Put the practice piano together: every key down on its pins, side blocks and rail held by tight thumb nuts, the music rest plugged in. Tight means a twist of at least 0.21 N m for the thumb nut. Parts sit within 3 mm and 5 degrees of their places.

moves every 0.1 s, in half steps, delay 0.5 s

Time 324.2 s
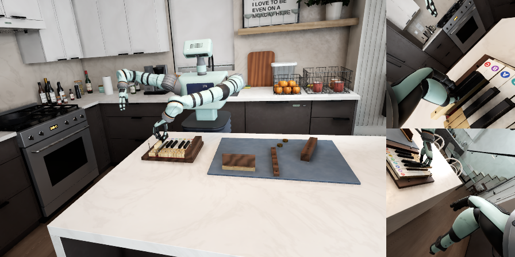C519 R389585613500600500496500400080t513490603i520589604m505590605e383549709 L448616550500600502597501477006t512470605i520452606m505451605e532567581

hold
hold
L505498503
hold
hold
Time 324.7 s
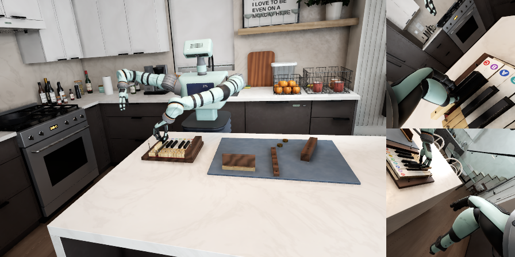C519 R389585613500600500496500400080t513490603i520589604m505590605e383549709 L449616550500600502597501478006t512470605i520452606m505451605e532567581

Lt503488496i498507497
L504498501498498501500
L503504503
L503506503498498501500
hold
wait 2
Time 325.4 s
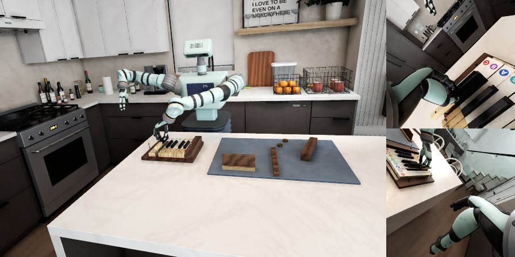C519 R389585613500600500496500400080t513490603i520589604m505590605e383549709 L449616550500600502597501478006t512470605i520452606m505451605e533567580

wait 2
L503498503501506502500
L503498503501510502500
L503498503
Lt501488496
hold
